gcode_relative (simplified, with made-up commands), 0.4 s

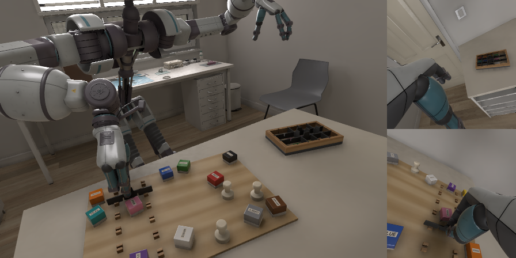R 619 -401 47, 6 -3 -100, 82 -57 7, 0, tips 21 48 153, 25 67 155, 8 54 85. L 564 423 323, 0 0 -100, -100 0 0, 119, tips 22 14 152, 30 -130 154, 6 -130 154. Camera 1090 -558 425, -67 59 -44, 70 71 -10

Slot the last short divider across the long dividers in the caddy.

T1 G91 G1 X13.4 Y33.6 Z52.2 A-0.4 B0.1 C5.5 S0.0
T1 M100 (thumb) 0.7 -1.0 0.7
T1 M100 (middle) 0.0 0.8 -1.6
